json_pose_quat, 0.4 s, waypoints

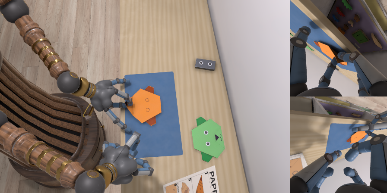R 584 -334 109, 35 55 -76, 41 64 65, 14, tips 0 0 178, 34 0 132, 0 34 132, -34 0 132. L 545 -95 28, 68 2 -73, -73 -2 -68, 0, tips 0 9 178, 116 0 177, 0 -10 179, -116 0 177. Base. Camera 677 -626 1077, -5 47 -88, 100 -2 -6
{"right": {"position": [0.584, -0.334, 0.109], "rotation": [0.096, 0.261, 0.902, 0.331], "gripper": 0.014, "thumb": [0.000, 0.000, 0.178], "index": [0.034, 0.000, 0.132], "middle": [0.000, 0.034, 0.132], "ring": [-0.034, 0.000, 0.132]}, "left": {"position": [0.545, -0.095, 0.028], "rotation": [0.262, -0.667, 0.649, -0.255], "gripper": 0.000, "thumb": [0.000, 0.009, 0.178], "index": [0.116, 0.000, 0.177], "middle": [0.000, -0.010, 0.179], "ring": [-0.116, 0.000, 0.177]}, "base": [0.000, 0.000, 0.000]}

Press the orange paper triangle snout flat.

{"right": {"gripper": 0.015, "index": [0.035, 0.000, 0.132]}, "left": {"gripper": 0.016, "thumb": [0.000, 0.018, 0.179], "index": [0.135, 0.000, 0.166], "middle": [0.000, -0.017, 0.178], "ring": [-0.135, 0.000, 0.166]}}
